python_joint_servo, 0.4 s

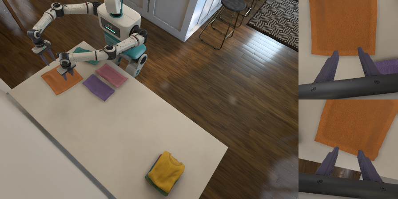R joints 100 33 -99 57 -73 86 -72, 607 -249 905, 3 16 -99, 99 9 4, 53. L joints 97 -4 -95 35 -73 82 -52, 611 -31 905, 4 -23 -97, -100 1 -4, 53. Torso joints 281. Base. Camera 944 901 2128, -42 -23 -88, -61 79 9
right.servo_j([1.748, 0.576, -1.736, 1.003, -1.276, 1.503, -1.254])
right.gripper.move(0.053)
left.servo_j([1.691, -0.064, -1.657, 0.618, -1.266, 1.440, -0.908])
left.gripper.move(0.053)
torso.move(0.281)
base.move(0.000, 0.000, 0.000)

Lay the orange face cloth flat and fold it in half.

right.servo_j([1.733, 0.585, -1.723, 0.991, -1.235, 1.516, -1.172])
left.servo_j([1.688, -0.092, -1.662, 0.590, -1.259, 1.480, -0.897])
